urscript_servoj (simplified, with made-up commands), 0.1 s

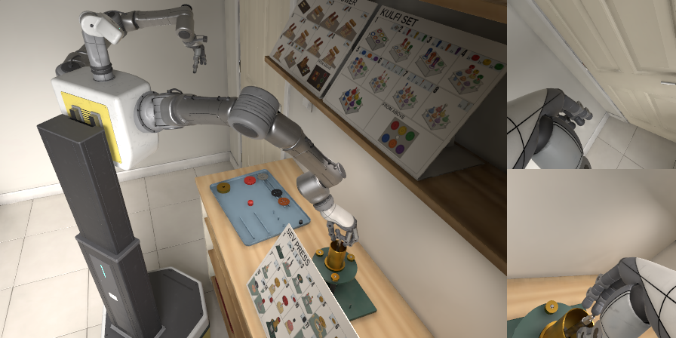R joints 70 125 -127 93 -125 31 -77, 174 -823 224, 0 -3 -100, 6 -100 3, 24, tips 15 31 134, 26 71 135, 7 71 135, -11 44 71. L joints 97 47 -71 91 -112 93 -97, 661 82 488, 0 0 -100, -94 -35 0, 104, tips 9 10 133, 25 -112 135, 6 -113 135, -11 -113 131. Torso joints 925. Base. Camera -654 -960 1083, 70 40 -59, 49 -87 1
right: servoj([1.2252, 2.1745, -2.2151, 1.6272, -2.1881, 0.5453, -1.3487])
right: rq_move(195)
right: set_thumb([0.015, 0.031, 0.134])
right: set_index([0.026, 0.071, 0.135])
right: set_middle([0.007, 0.071, 0.135])
right: set_ring([-0.011, 0.044, 0.071])
left: servoj([1.6969, 0.8218, -1.2402, 1.5945, -1.9576, 1.6218, -1.6953])
left: rq_move(0)
left: set_thumb([0.009, 0.010, 0.133])
left: set_index([0.025, -0.112, 0.135])
left: set_middle([0.006, -0.113, 0.135])
left: set_ring([-0.011, -0.113, 0.131])
set_torso([0.925])
set_base([0.000, 0.000, 0.0000])

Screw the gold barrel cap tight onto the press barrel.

right: servoj([1.2148, 2.1968, -2.1870, 1.6362, -2.1670, 0.5540, -1.3851])
right: set_thumb([0.015, 0.031, 0.135])
left: servoj([1.6969, 0.8235, -1.2398, 1.5965, -1.9573, 1.6218, -1.6949])
